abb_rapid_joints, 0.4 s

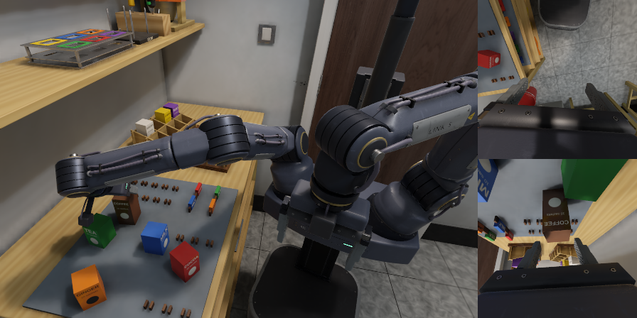R joints 1 62 -74 57 6 87 107, 400 -574 135, -61 -28 -74, 41 -91 0, 63. L joints -41 36 -3 74 -14 83 41, 445 -33 267, 0 0 -100, 0 100 0, 110. Torso joints 498. Base. Camera 777 -37 655, -75 -34 -57, -44 89 5
T_ROB_R: MoveAbsJ [1.5,62.1,-74.5,57.3,5.7,87.0,107.4], vmax, fine, tool0;
T_ROB_R: g_MoveTo 63.0;
T_ROB_L: MoveAbsJ [-41.1,36.1,-3.5,74.0,-13.7,82.8,41.3], vmax, fine, tool0;
T_ROB_L: g_MoveTo 110.0;
Set_torso [497.9];
Set_base [0.0,0.0,0.0];

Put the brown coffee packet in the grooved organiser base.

T_ROB_R: MoveAbsJ [2.8,64.0,-73.2,57.8,6.8,85.0,108.7], vmax, fine, tool0;
Set_base [-0.2,-0.1,0.0];
